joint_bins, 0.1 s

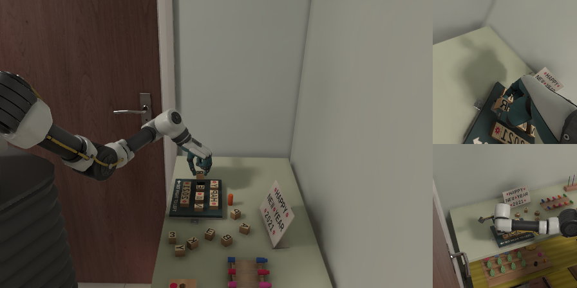R joints 37 -3 54 -38 -78 65, 589 -293 884, -8 -4 -100, 48 -88 0, 12, tips 15 28 124, 15 65 125, 7 45 63, -10 42 56, -22 42 51. Torso joints 426. Base. Camera -385 -855 1583, 79 41 -46, 47 -88 2

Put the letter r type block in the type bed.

128 129 128 129 127 129 0 128 128 128 128 128 128 128 128 128 128 128 128 128 128 128 128 128 128 128
